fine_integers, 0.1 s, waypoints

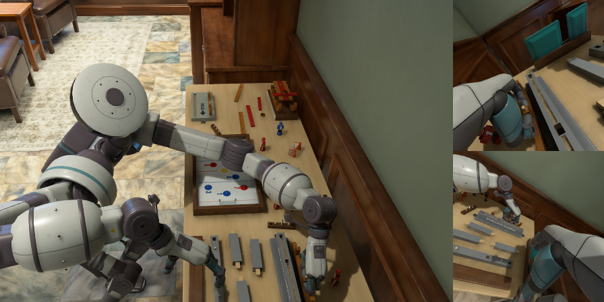R 543 -400 231, 0 0 -100, 100 0 0, 119, tips 21 -14 152, 30 130 154, 6 130 155. L 875 -242 23, -7 -4 -100, -22 97 -2, 4, tips 24 -39 133, 27 -72 135, 8 -54 87. Base. Camera 711 -965 1127, -12 77 -63, 99 16 2
54305,-39999,23064,22222,22206,0,11900,2127,-1354,15192,2995,12955,15362,573,13023,15453,87518,-24152,2347,3430,-30456,492,377,2430,-3891,13275,2690,-7219,13534,846,-5397,8707,0,0,0

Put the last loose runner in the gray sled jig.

54316,-40004,23067,22215,22206,1,11900,2125,-1353,15192,2996,12954,15362,572,13023,15453,87561,-24148,2313,3431,-30455,480,0,2530,-4791,12975,2890,-6419,13134,847,-5377,8187,10,-16,-3
